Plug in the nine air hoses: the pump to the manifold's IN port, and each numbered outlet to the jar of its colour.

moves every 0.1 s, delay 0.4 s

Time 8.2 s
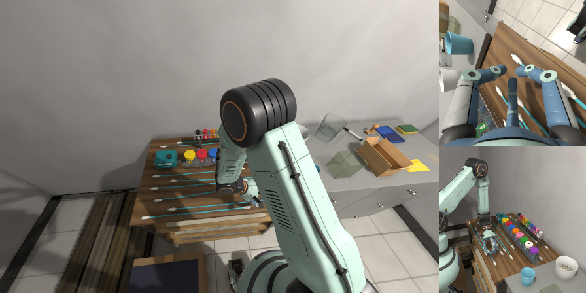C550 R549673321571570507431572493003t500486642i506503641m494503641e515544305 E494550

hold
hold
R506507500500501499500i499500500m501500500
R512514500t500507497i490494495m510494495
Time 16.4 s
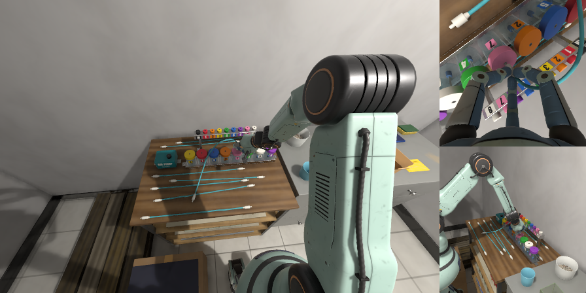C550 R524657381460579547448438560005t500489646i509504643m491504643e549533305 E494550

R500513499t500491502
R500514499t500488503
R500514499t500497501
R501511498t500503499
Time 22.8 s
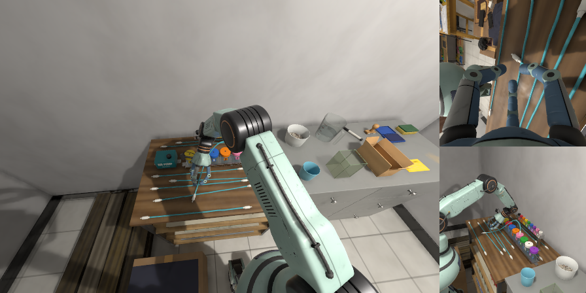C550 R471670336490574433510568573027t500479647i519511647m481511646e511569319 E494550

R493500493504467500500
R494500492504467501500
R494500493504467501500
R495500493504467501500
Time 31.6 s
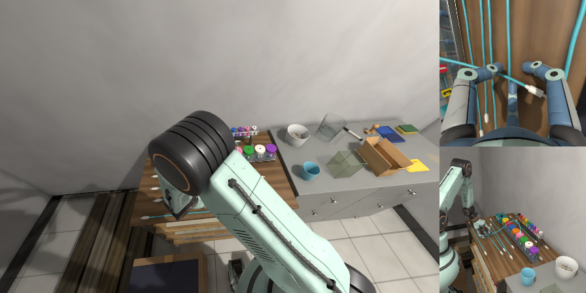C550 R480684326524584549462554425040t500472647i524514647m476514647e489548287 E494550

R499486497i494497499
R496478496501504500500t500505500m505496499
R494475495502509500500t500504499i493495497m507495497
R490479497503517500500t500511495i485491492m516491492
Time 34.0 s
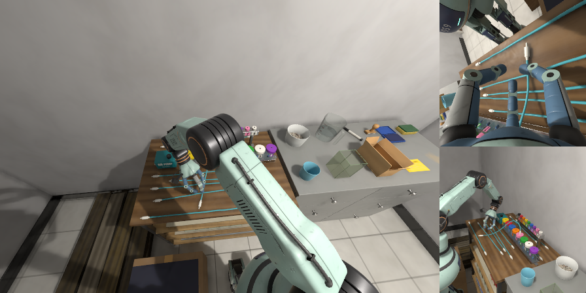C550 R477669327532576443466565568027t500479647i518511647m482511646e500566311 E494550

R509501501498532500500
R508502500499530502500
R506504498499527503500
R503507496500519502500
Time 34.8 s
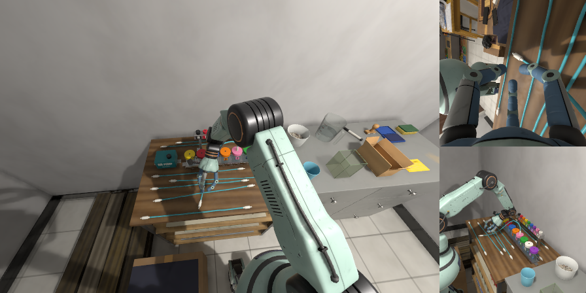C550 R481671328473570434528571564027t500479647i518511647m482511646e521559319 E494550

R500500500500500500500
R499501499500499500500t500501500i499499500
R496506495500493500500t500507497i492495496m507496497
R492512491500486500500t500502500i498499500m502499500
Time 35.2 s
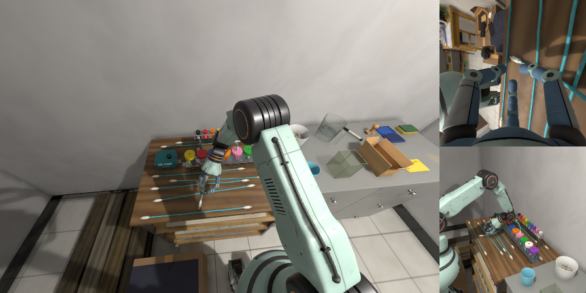C550 R481673327468570436532572562027t500479647i518511647m482511646e522559319 E494550

R488518488501483500500t500507497i491495496m509495496
R487521487501483500500t500498501i502501501m498501501
R491521489500488499500i503502502m497501502
R495518493500494500500
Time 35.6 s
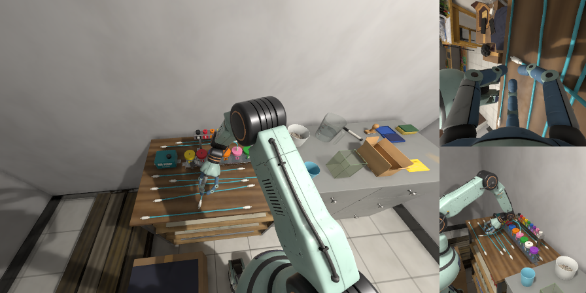C550 R479675325474570433525572565018t500483645i514508645m485509645e518562319 E494550

R497513496m498501501
R499508497
R500505498i501501500
hold
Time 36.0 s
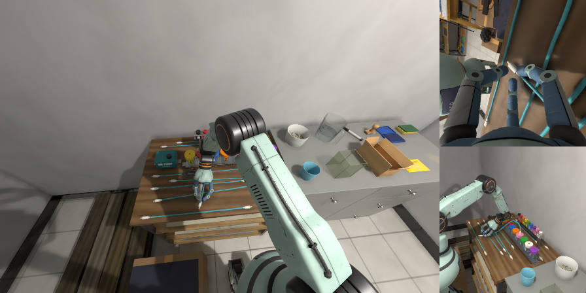C550 R476684320487570430513571569021t500482646i516509647m484509646e511570319 E494550

R500503499500500499500i502504501m499504501
Ri502505502m499505502
Ri502506502m499506502
Rt500505500i489496499m511497500
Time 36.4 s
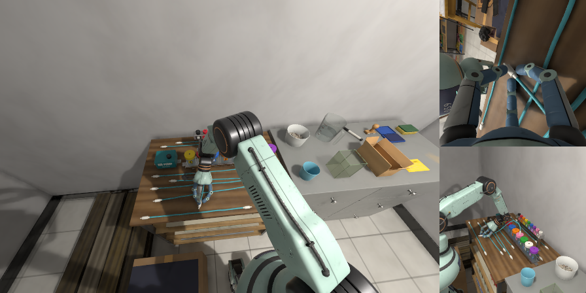C550 R475686319487570430512571569019t500481646i515506645m484506645e510571320 E494550

Ri479491488m522491488
Ri481492489m519492489
Rt500502500i485495490m514497492
Rt500504500i485498493m512500495
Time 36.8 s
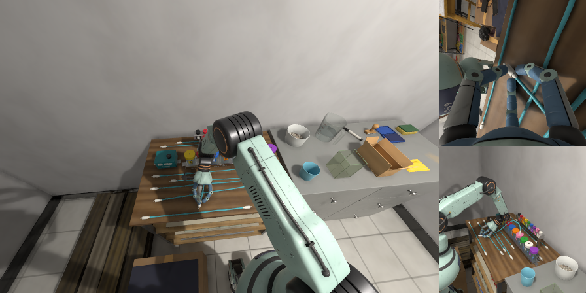C550 R475686319488570430513571569011t500484646i511504645m489504645e510571319 E494550

Rt500506499
Rt500508498i485497492
hold
hold
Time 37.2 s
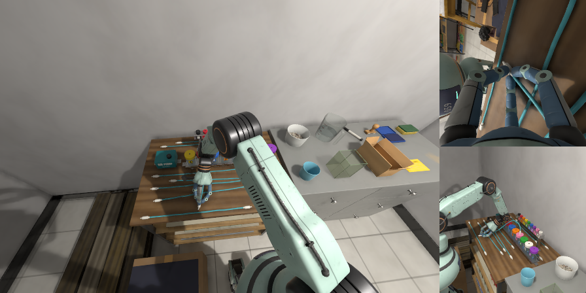C550 R475686319488570430513571569007t500485647i509501643m491501644e510572320 E494550

hold
hold
R500493501501500500500
R502484504502499501500
R505473508505498501500
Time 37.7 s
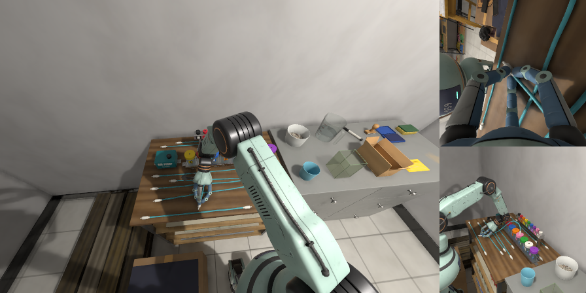C550 R475686319488570430513571569006t500487647i509503644m490503645e510572320 E494550

R509465512509496502500t500495499
R516460516513494503500t500493499
R522459521516492503500t500492499
R526460524518492504500t500497500
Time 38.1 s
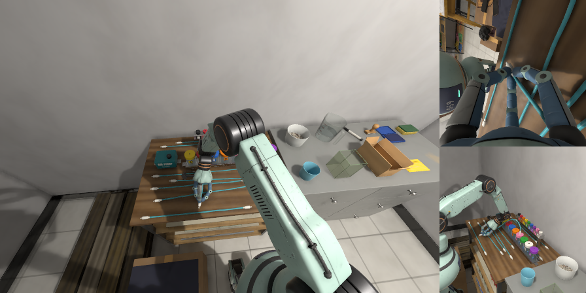C550 R477678322488574434510567573005t500489647i509503644m490503645e512565318 E494550

R529462526518492504500t500502500
R531464527518492503500t500505501
R532466528518491503500
R533467529518491504500
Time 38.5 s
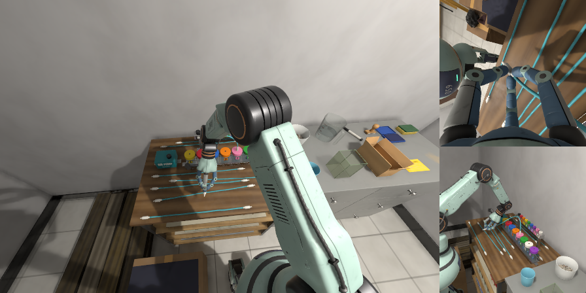C550 R487660332489588453498547588009t500482646i509502644m490502644e520545309 E494550

R533469530518492504500
R534470531518492503500
R535470531518492503500
R534471531519492504500
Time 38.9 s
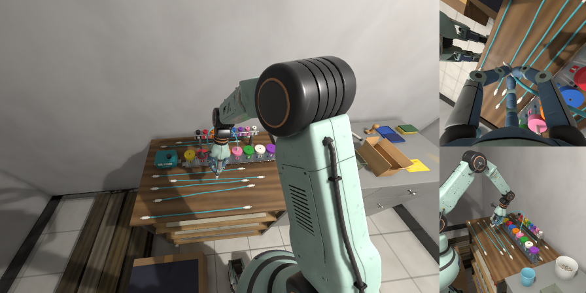C550 R501645346488597477483521596007t500485647i509502644m490502644e531530299 E494550

R534473531519492504500
R534475533519491503500
R533477533519491504500
R533480534519492504500
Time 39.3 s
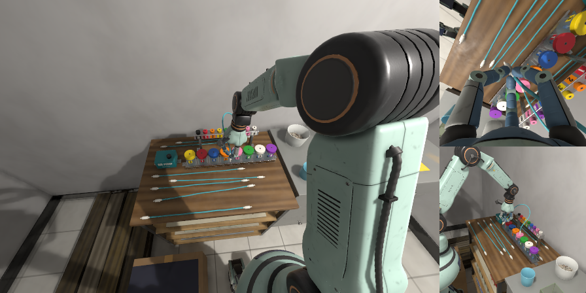C550 R516632360483598504471491595007t500485647i509502644m490502644e541522289 E494550

R530484533519492504500
R526488532518492504500
R522493529517493503500
R517501527515494503500
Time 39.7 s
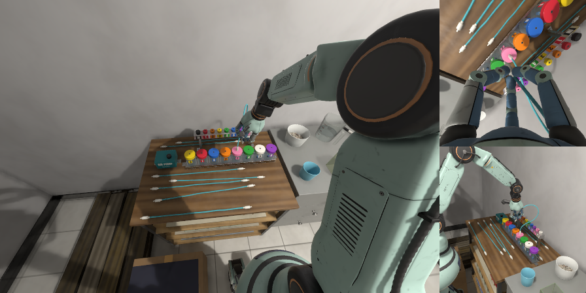C550 R531623376475593528461464584007t500485647i509502644m490502644e548518284 E494550

R511508525512495502500
R505514524508496501500
R501520523505498501500
R499522522
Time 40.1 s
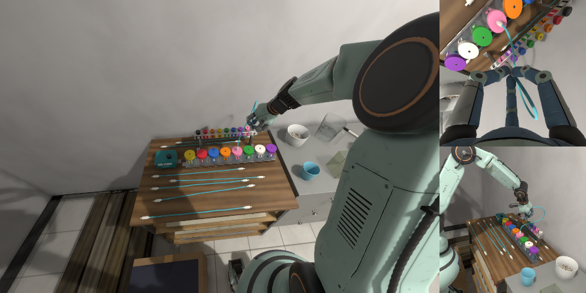C550 R539621389466582546455443569007t500485647i509502644m490502644e553520287 E494550

R498521520501500500500
R498519518
R499516516
R499512512
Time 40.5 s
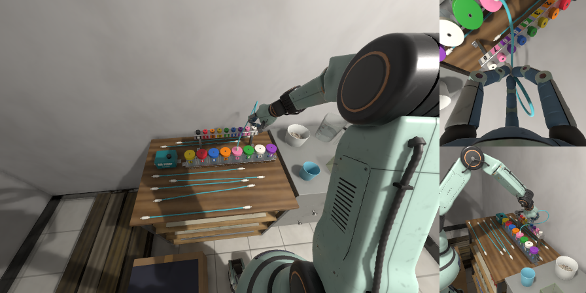C550 R540628398464579549454439565007t500485647i509502644m490502644e555527297 E494550

R499508507
R499504503
hold
hold
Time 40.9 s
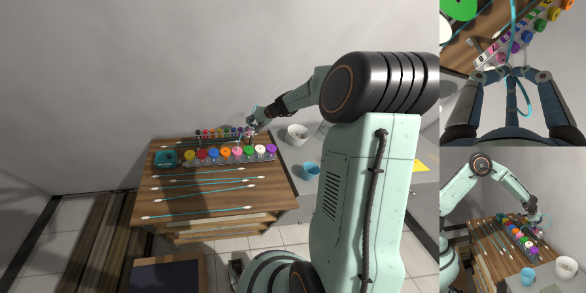C550 R539636405464579550454439564007t500485647i509502644m490502644e555533305 E494550

hold
hold
hold
R500502502
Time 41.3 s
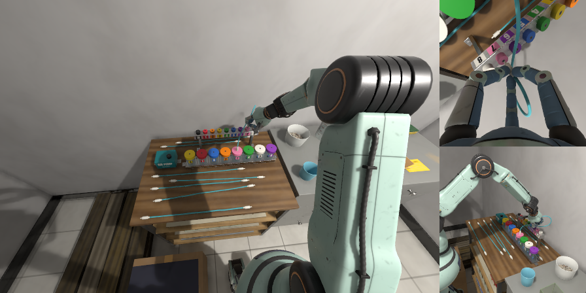C550 R539636406464579550454439564007t500485647i509502644m490502644e555534306 E494550

R500503503
R499504504
R499504503
R500504503
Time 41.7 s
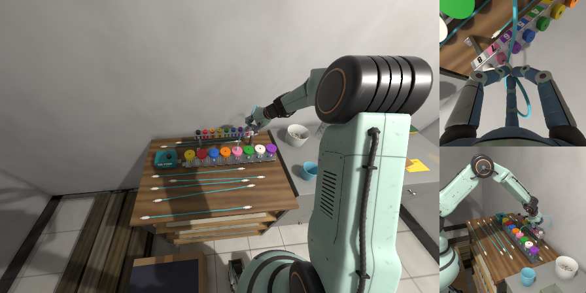C550 R539637406464579550454439564007t500485647i509502644m490502644e555534306 E494550

R500503503
R500502502
R500502502
R500502502
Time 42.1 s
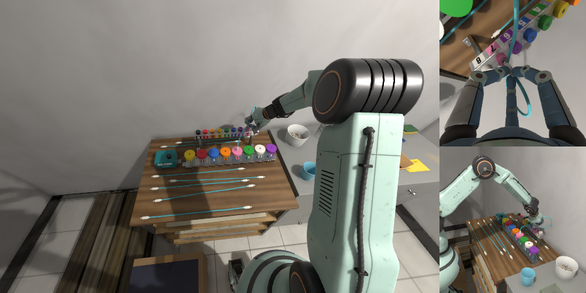C550 R539639408464579550454439564007t500485647i509502644m490502644e555536307 E494550

R500502502
R500502501
R500503500
R500505499t500502499
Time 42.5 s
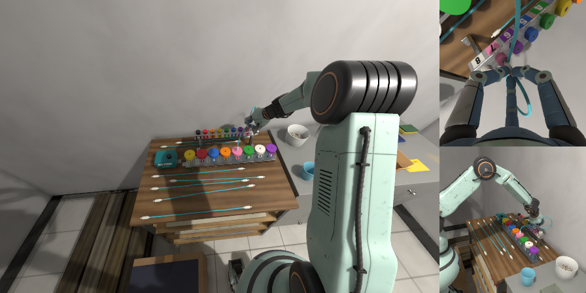C550 R539639409464579550454439564007t500485647i509502644m490502644e555537308 E494550

R500505500t500503498
R500505500t500503498
Rt500503499
hold
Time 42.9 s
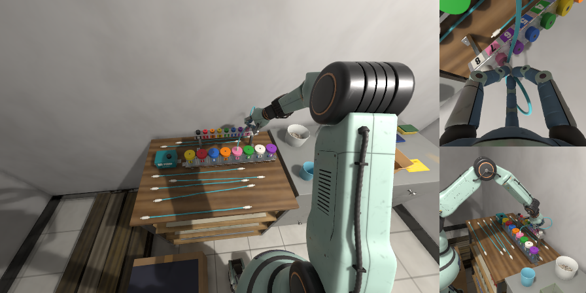C550 R539640409464579550454438564006t500486647i509502644m490502644e555537309 E494550

hold
R499506500
R499510500
R500512500
R501514499499500499500
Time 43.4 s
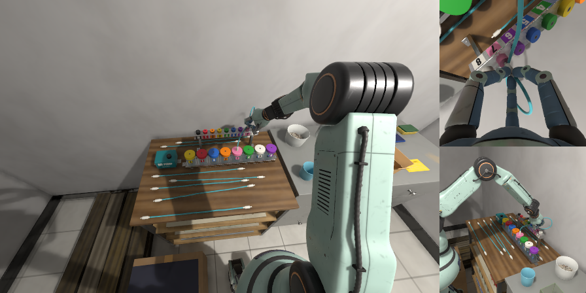C550 R539640409464579550454438564006t500488646i509503644m490503644e555537309 E494550

R500515499
R500516499t500496502
hold
R499514500t500498501
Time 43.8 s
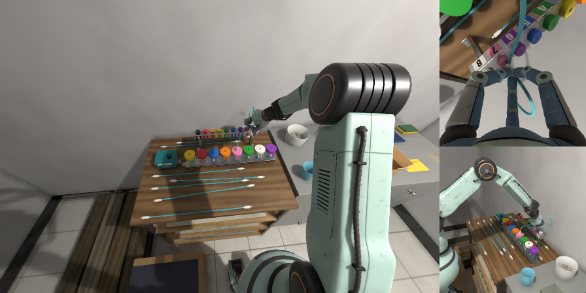C550 R539642409464579551454438564006t500489645i508506644m490506644e555538310 E494550

R500512500
R500512499
R500511499
hold
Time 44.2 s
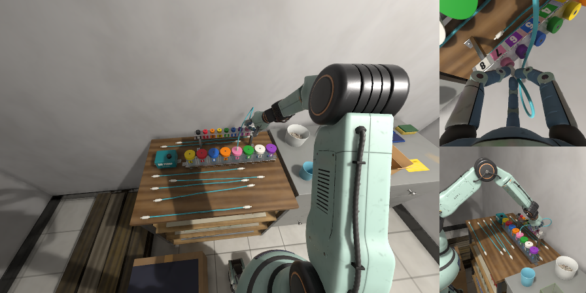C550 R540643408465579551454438564010t500486647i508508644m490508645e556538311 E494550

hold
R500509500
R499505501
R498500503
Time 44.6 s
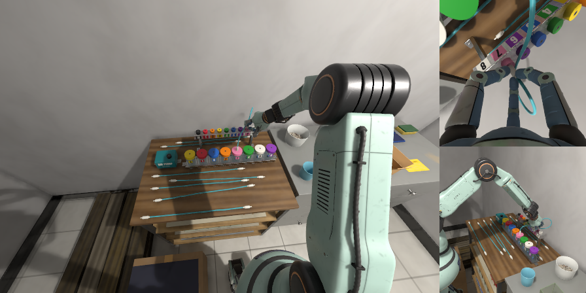C550 R540644408465578551454438564011t500486647i508509644m490509645e556538310 E494550

R498498503
R499497502i486493492m513496494
R499497501i486496493m513499495
hold
Rt500501499
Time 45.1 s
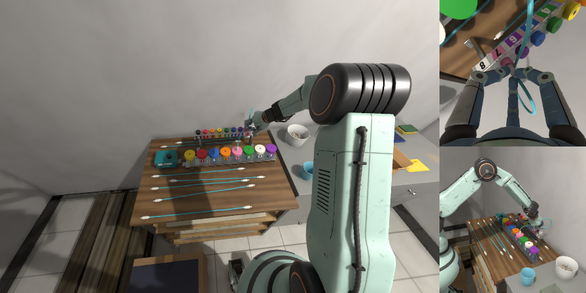C550 R539642408465579550454439564007t500486647i509504644m490504644e555538309 E494550

hold
Rt500502498
Rt500499500i490499495m509502497
Rt500485500i517512502m485512501
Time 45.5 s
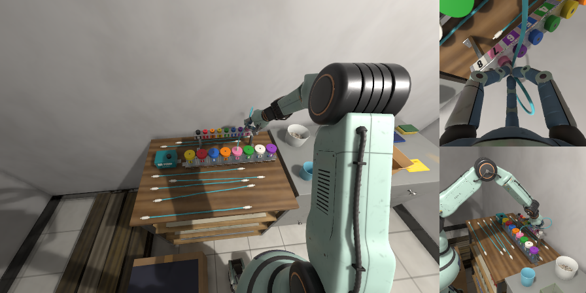C550 R539642408465579550454439565007t500486647i508503644m490503645e555538309 E494550

Rt500476500i525517502m477518501
Rt500483500i526517501m476517500
Rt500494500i511506501m490506501
Ri500500501m500499500
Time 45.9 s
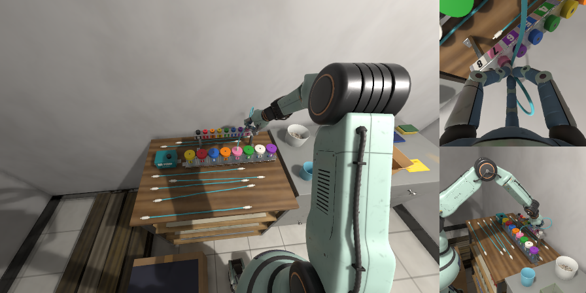C550 R539642408465579550454439565008t500485646i509503644m489503645e555538309 E494550

hold
Rt500501500i497498500
Rm501499500
hold
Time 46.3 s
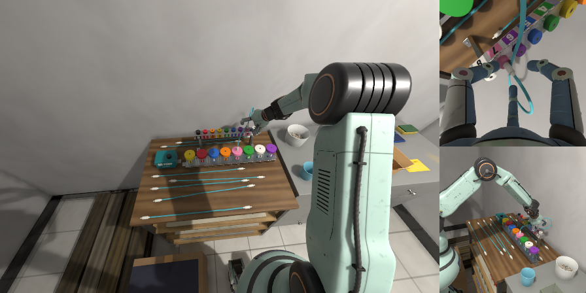C550 R539642408465579550454439564055t500466647i531518647m469518646e555537309 E494550

hold
R502497497
R505493493
R510487487
R514482482499499500500
R518483481496496498500
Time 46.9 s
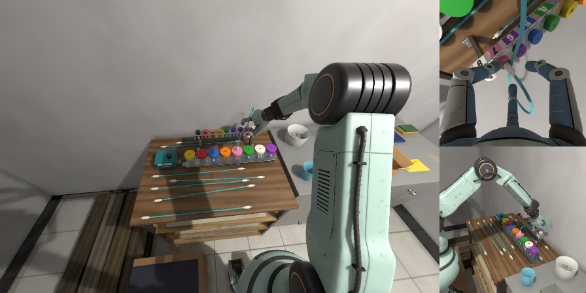C550 R539641408465579550454439564050t500467647i529517647m471516646e555537309 E494550

R522490485492493496500
R525505495487489494500
R527522505483486491500
R527538513481485490500
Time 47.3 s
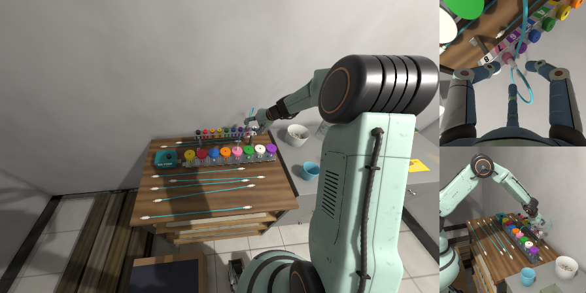C550 R544635402465580548453440564050t500467647i529517647m472516646e558531303 E494550

R524547517480484490500
R519549517482485490500
R514548515485487491500
R509542510489490494500
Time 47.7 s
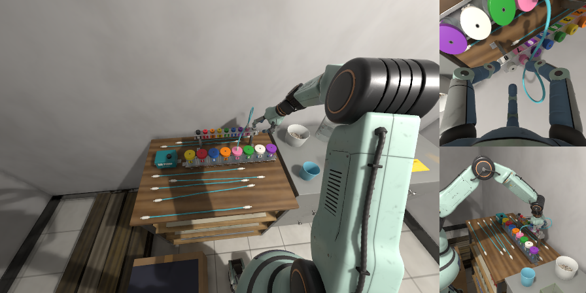C550 R555640400467591524436460565050t500467647i529517647m472516646e562543314 E494550

R504536505492493495500
R501529501495495496500
R498522499497497498500
R498513499
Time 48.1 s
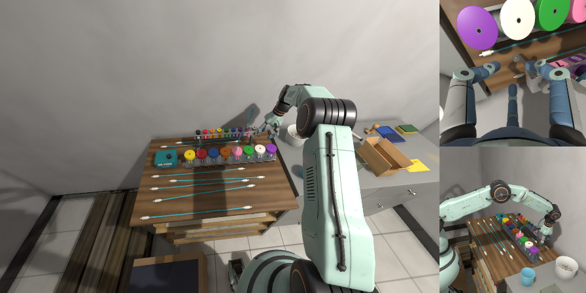C550 R563662406478597493419486556050t500467647i529517647m472516646e564575330 E494550

R500505500
hold
R500500500
hold
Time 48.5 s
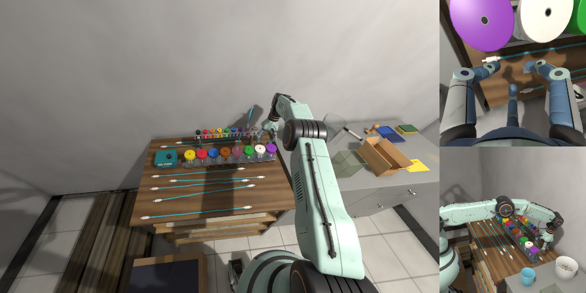C550 R564674406483597484415494552050t500467647i529517647m472516646e563588333 E494550

R499503499
R498507497
R496512496
R495518495
